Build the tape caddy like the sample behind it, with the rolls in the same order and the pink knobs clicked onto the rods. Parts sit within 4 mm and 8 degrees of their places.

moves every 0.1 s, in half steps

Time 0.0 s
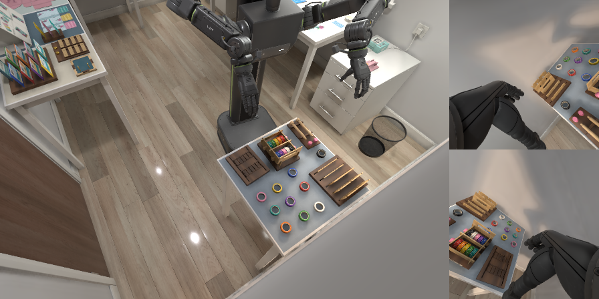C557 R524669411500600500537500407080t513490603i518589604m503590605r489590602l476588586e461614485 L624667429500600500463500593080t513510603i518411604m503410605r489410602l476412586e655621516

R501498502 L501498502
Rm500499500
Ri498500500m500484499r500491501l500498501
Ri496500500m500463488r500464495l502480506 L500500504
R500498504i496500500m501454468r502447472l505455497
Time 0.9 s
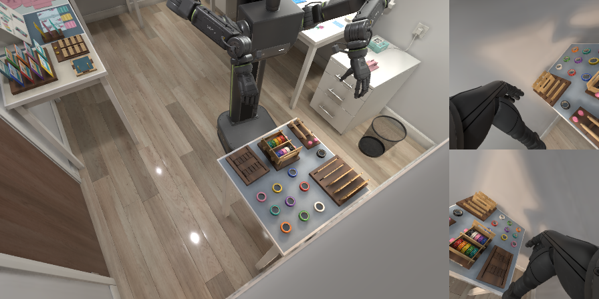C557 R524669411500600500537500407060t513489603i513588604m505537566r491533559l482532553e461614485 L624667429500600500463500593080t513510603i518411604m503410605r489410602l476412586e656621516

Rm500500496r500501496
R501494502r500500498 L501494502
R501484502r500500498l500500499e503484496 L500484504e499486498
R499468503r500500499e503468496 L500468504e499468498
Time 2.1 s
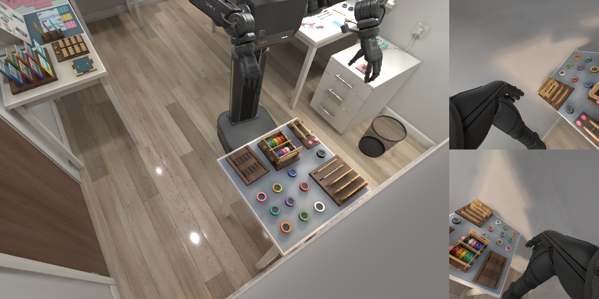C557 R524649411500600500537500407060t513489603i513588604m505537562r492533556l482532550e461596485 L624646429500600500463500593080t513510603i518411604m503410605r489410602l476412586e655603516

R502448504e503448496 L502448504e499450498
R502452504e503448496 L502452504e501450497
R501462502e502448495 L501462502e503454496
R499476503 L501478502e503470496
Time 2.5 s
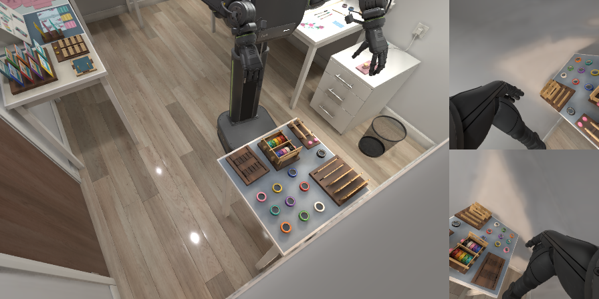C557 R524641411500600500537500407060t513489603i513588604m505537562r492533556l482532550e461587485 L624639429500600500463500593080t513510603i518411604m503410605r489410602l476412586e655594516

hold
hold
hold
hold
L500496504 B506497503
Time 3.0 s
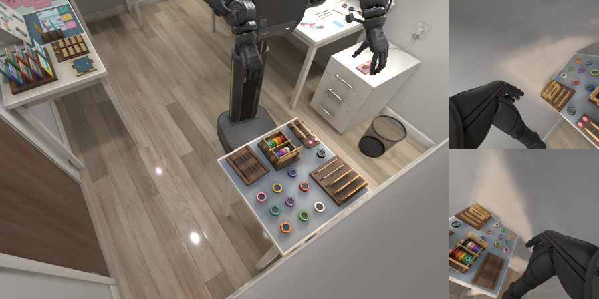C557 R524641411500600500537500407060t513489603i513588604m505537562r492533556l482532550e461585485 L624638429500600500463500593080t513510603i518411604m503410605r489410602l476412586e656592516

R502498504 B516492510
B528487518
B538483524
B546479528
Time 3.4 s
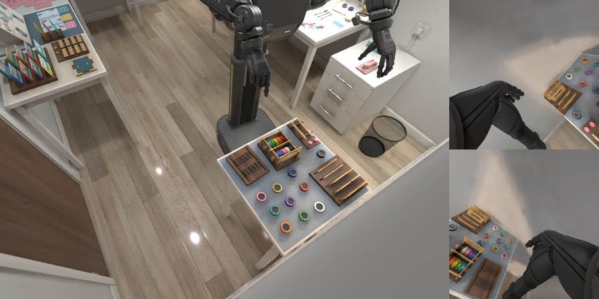C557 R530640400500600500541500409060t513489603i513588604m505537562r492533556l482532550e464585468 L629638422500600500459500591080t513510603i518411604m503410605r489410602l476412586e656592509

B550477531
B550478531
B547479529
B540482525
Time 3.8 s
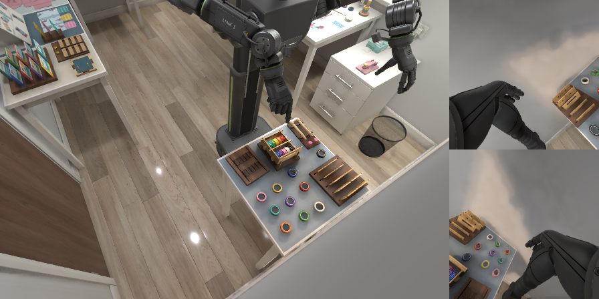C557 R543641373500600501549501413060t513489603i513588604m505537562r492533556l482532550e471585438 L640639405500600501451499587080t513510603i518411604m503410605r489410602l476412586e659592496

B531486519
B519491512
B508496505
hold
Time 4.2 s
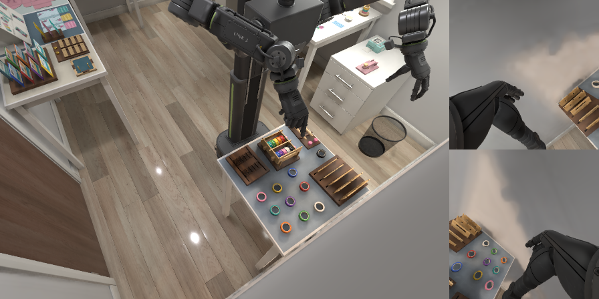C557 R550641363500600500553500415060t513489603i513588604m505537562r492533556l482532550e474585425 L645638398500600501447500585080t513510603i518411604m503410605r489410602l476412586e661592491

hold
hold
hold
hold
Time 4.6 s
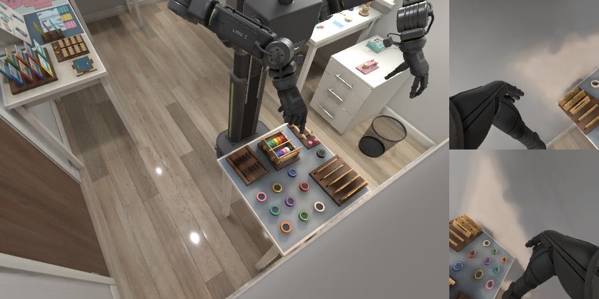C557 R550640365500600500553500415060t513489603i513588604m505537562r492533556l482532550e475585425 L645638400500600500447500585080t513510603i518411604m503410605r489410602l476412586e661592490

hold
hold
hold
hold
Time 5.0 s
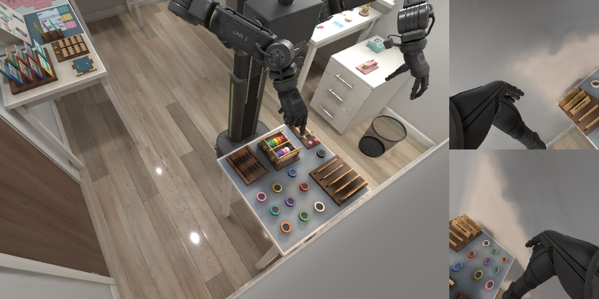C557 R550641364500600500553500415060t513489603i513588604m505537562r492533556l482532550e475585425 L645638399500600500447500585080t513510603i518411604m503410605r489410602l476412586e661592490

hold
hold
hold
R499504503500498500500
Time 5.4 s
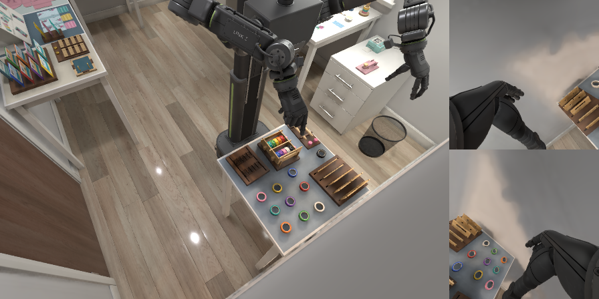C557 R550641364500600500553500415060t513489603i513588604m505537562r492533556l482532550e475585425 L645638399500600500447500585080t513510603i518411604m503410605r489410602l476412586e661592490

R494516501500496500500e490520485
R489536497502490499500e477546469
R485558492504486498500e464572458
R478578489504482498500e454600452
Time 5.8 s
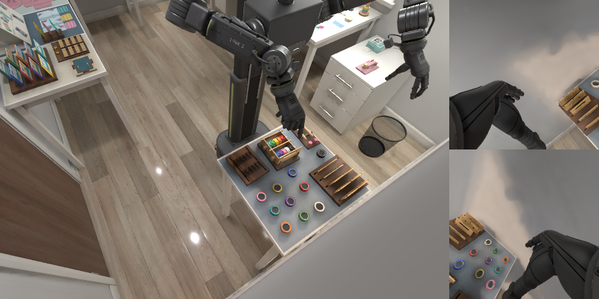C557 R548646363500600501557501418060t513489603i513588604m505537562r492533556l482532550e471591421 L645638399500600500447500585080t513510603i518411604m503410605r489410602l476412586e661592490

R470596486504482498500e445626452
R461610486501482497500e439648462
R451622489500486496500e437666479
R443630494497492495500e441680499
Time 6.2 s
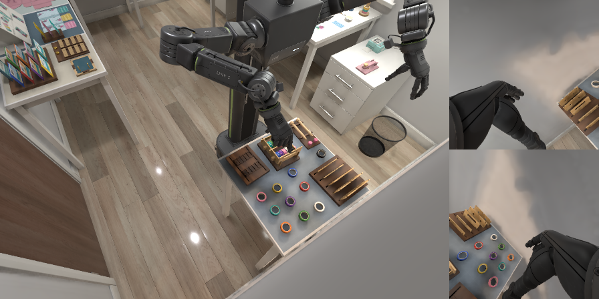C557 R543664360502600503565501424060t513489603i513588604m505537562r492533556l482532550e461615414 L645638399500600500447500585080t513510603i518411604m503410605r489410602l476412586e661592490

R434632499497498495500
R426632505496504497500e454676546
R422628511496510500500e465658563
R420618519497514504500
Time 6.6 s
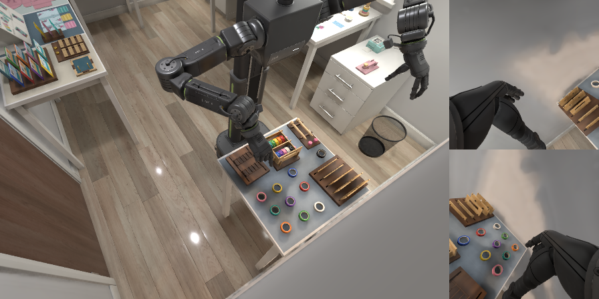C557 R531686360504600501565498424060t513489603i513588604m505537562r492533556l482532550e453646421 L645638399500600500447500585080t513510603i518411604m503410605r489410602l476412586e661592491

R422604523498516505500
R432586525499514507500
R447564523499512507500e494562557
R464538517e497538538
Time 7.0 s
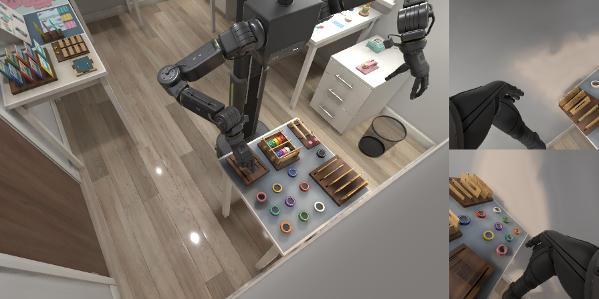C557 R519702364502600500558499419060t513489603i513588604m505537562r492533556l482532550e450663434 L645638399500600500447500585080t513510603i518411604m503410605r489410602l476412586e661592490

R483518511e500522518
R494506505
hold
hold
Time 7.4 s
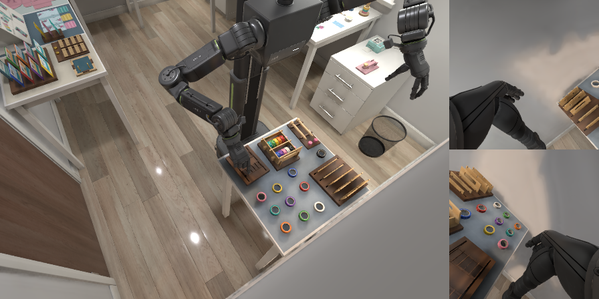C557 R516705365500600500557500418060t513489603i513588604m505537562r492533556l482532550e450666436 L645638399500600500447500585080t513510603i518411604m503410605r489410602l476412586e661592490

hold
hold
hold
R501496506
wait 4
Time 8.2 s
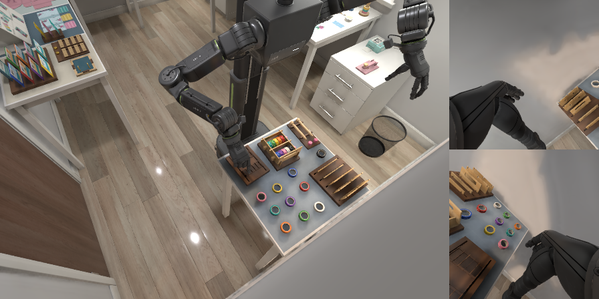C557 R516705365500600500557500418060t513489603i513588604m505537562r492533556l482532550e450666437 L645638399500600500447500585080t513510603i518411604m503410605r489410602l476412586e661592490

R514502518t500505501i499494501
R528512535t500511501i499489501
R547536559t500513501i500489500
R561558577t500506501i500498500
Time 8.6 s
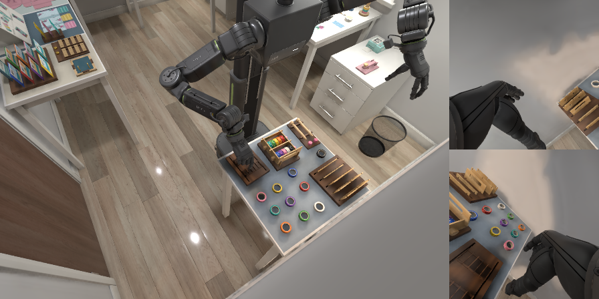C557 R521708371500600500557500418042t513501605i513575606m505537562r492533556l482532550e450667437 L645638399500600500447500585080t513510603i518411604m503410605r489410602l476412586e661592490

R571576587t501523499i501481499m500500498r500500498l501501498
R574586590500500500500t500502500i500499500m501500500r500501500l501500500
R574590590t500517498i501483498m500500499r500500499l500500499
R571592587t499498499i499502499m500500501r500500501l500500501
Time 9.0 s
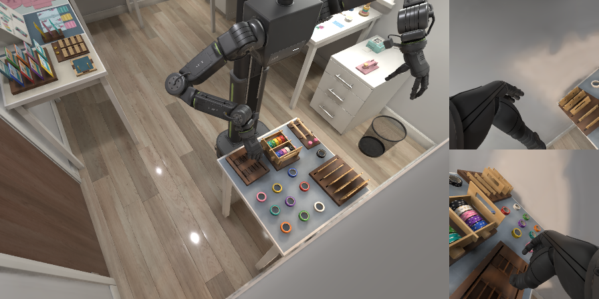C557 R534723385499600500556500417022t513515605i513563606m505537561r492534555l482533549e453676440 L645638399500600500447500585080t513510603i518411604m503410605r489410602l476412586e661592490

R563584578t500492499i500508499
R551574563t500488500
R533558541i500507500
R516542521
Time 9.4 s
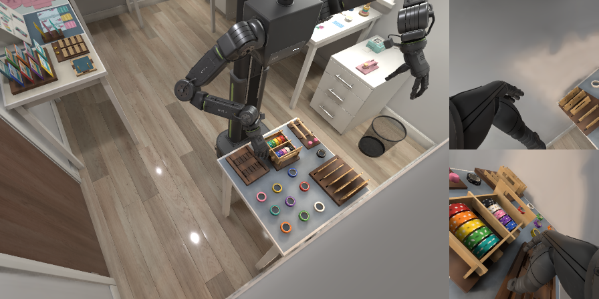C557 R542735395500600500557500418038t513505604i513575605m505537562r492534556l482533550e460688447 L645638399500600500447500585080t513510603i518411604m503410605r489410602l476412586e661592490

R505524509
hold
hold
hold
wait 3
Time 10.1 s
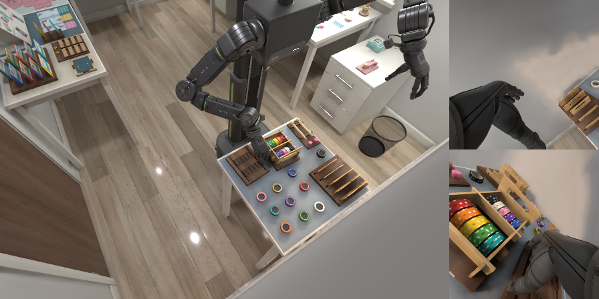C557 R542738395500600500557500418039t513504604i513575605m505537562r492534556l482533550e461689448 L645638399500600500447500585080t513510603i518411604m503410605r489410602l476412586e661592490

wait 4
R500500500
hold
hold
hold
R502516504
R505530504
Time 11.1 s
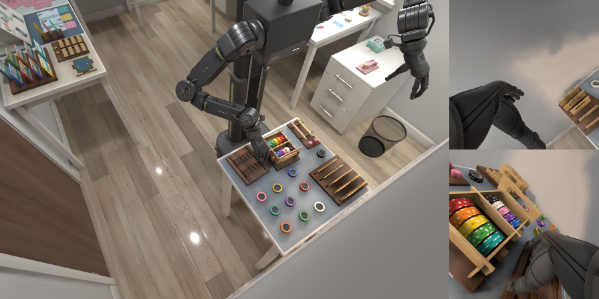C557 R542738395500600500557500418039t513504604i513575605m505537562r492534556l482533550e461690448 L645638399500600500447500585080t513510603i518411604m503410605r489410602l476412586e661592490

R501536502
R495528498500502500500
R484516490500504500500
R476506485500506500500
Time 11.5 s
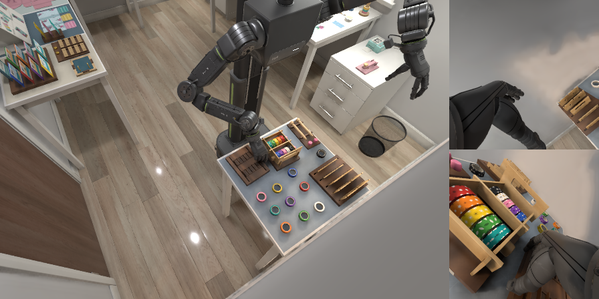C557 R542744395500600500556500417039t514504604i513575605m505537562r492534556l482533550e462691450 L645638399500600500447500585080t513510603i518411604m503410605r489410602l476412586e661592490

R470500482500506500500
R470500482500506500500t498500500
R467500481500508500500
R467500481498508501500
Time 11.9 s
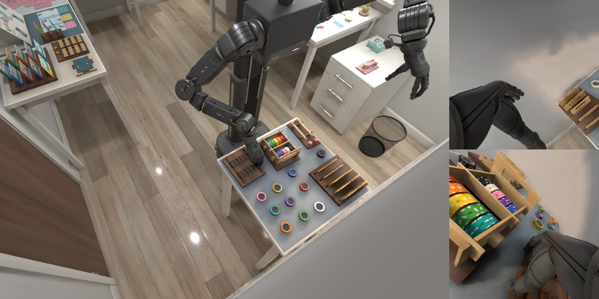C557 R537744392500600500553500415039t513504604i513575605m505537562r492534556l482533550e460689450 L645638399500600500447500585080t513510603i518411604m503410605r489410602l476412586e661592490

R470500482498508501500i499499500
R474498484500506500500
R481498490
Rt499501500
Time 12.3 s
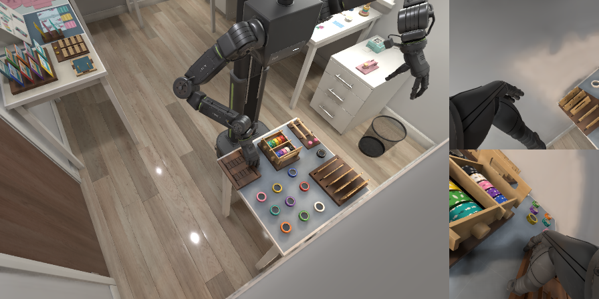C557 R532744389500600500550500413039t513504604i513574605m505537562r492534556l482533550e458687450 L645638399500600500447500585080t513510603i518411604m503410605r489410602l476412586e661592490

Ri499500500
hold
hold
Rt501500500
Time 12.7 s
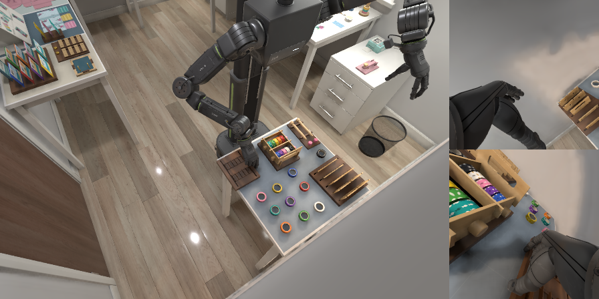C557 R532744388500600500550500413039t512504604i512575605m505537562r492534556l482533550e458687450 L645638399500600500447500585080t513510603i518411604m503410605r489410602l476412586e661592490

hold
R505486504
R515466510i501500500
R534438518496498502500
R554414526494492501500
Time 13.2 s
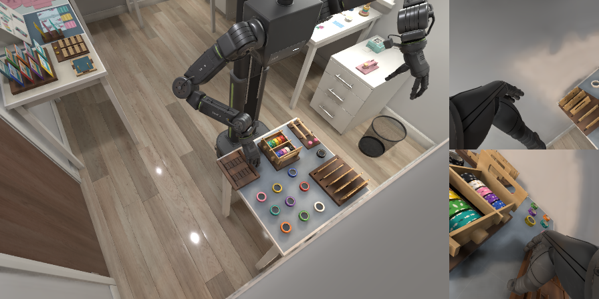C557 R534739389500600500550500413039t513504604i513575605m505537562r492534556l482533550e458687449 L645638399500600500447500585080t513510603i518411604m503410605r489410602l476412586e661592490

R579404531487480505500
R602404535480466508500
R623418537472452512500
R638436534468442512500
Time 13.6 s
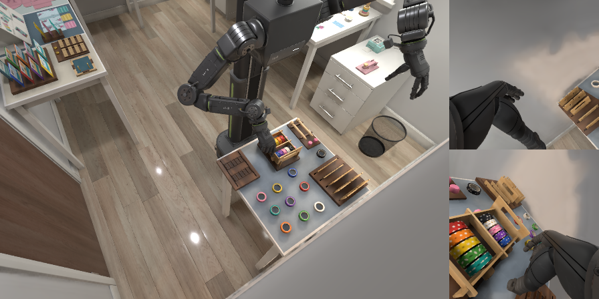C557 R549724394496599489563494423039t513504604i513575605m505537562r492534556l482533550e465691441 L645638399500600500447500585080t513510603i518411604m503410605r489410602l476412586e661592490

R646458532464436514500
R648478528463432515500
R646498525463432515500
R643512522463430515500
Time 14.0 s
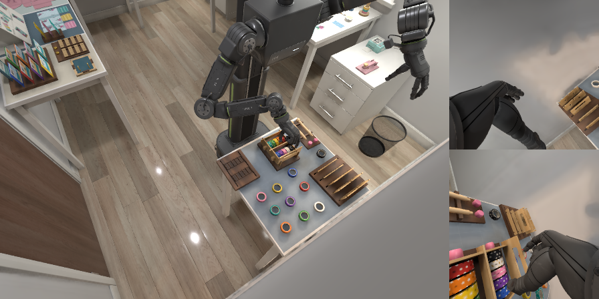C557 R574719398495594467588488454039t513504604i513575605m505537562r492534556l482533550e483699431 L645638399500600500447500585080t513510603i518411604m503410605r489410602l476412586e661592490

R640526521460430514500
R638538518460430514500
R634550515460430514500
R629562514463430515500
